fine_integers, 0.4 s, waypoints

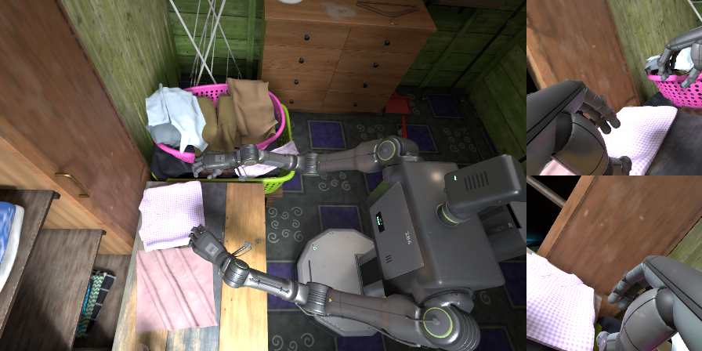R 789 -360 483, 47 1 -88, 88 3 47, 44, tips 18 25 148, 25 86 149, 5 87 149, -15 87 145, -33 90 130. L 751 -88 483, 21 -52 -83, -76 44 -47, 44, tips 18 -25 148, 25 -87 149, 5 -87 149, -15 -87 145, -33 -90 130. Camera 624 276 1616, -8 -49 -87, -100 2 8
78899,-36012,48288,19195,19834,4931,4408,1788,2475,14790,2484,8633,14899,489,8694,14910,-1476,8737,14476,-3273,8966,13000,75068,-8758,48310,13625,-26206,9001,4417,1807,-2474,14793,2485,-8659,14898,493,-8685,14907,-1477,-8732,14468,-3279,-8968,12999

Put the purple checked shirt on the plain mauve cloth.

79214,-36034,42535,19328,20065,4656,4391,1792,2539,14781,2485,8584,14898,484,8735,14914,-1479,8795,14475,-3269,8989,12990,75403,-9123,42614,13779,-26081,8714,4403,1810,-2552,14825,2482,-8664,14896,488,-8728,14911,-1480,-8767,14467,-3273,-8991,12989
